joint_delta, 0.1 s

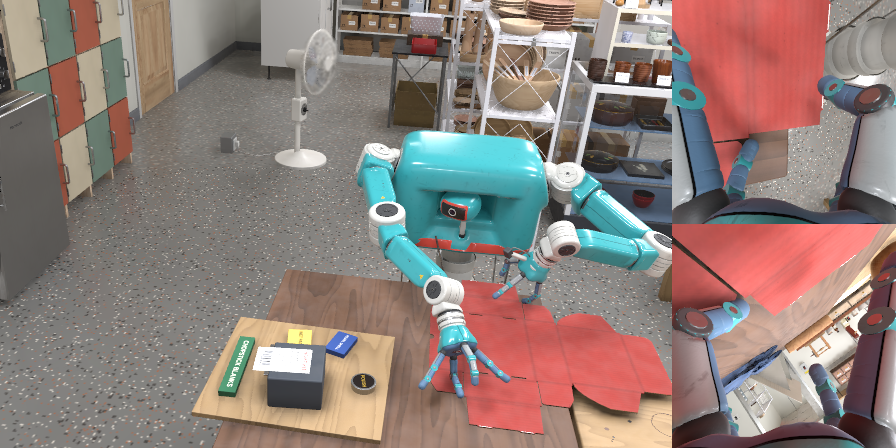R joints 89 11 -68 31 54 -32 32, 784 -10 47, 79 28 -55, 51 19 84, 76, tips 0 -46 123, 90 0 114, 0 44 123, -95 0 109. L joints 60 54 -46 121 -76 88 -54, 334 133 34, -31 -38 -87, -56 -67 49, 76, tips 0 45 123, 93 0 111, 0 -45 124, -95 0 110. Torso joints 291. Base. Camera 1880 -165 940, -89 -11 -45, -14 99 4

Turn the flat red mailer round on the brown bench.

R486563471622491476546508t500493500i504500496m500500500r498500499 L487510504510503495495514t500500500i503500497m500485500r498500498 T501 B500500500
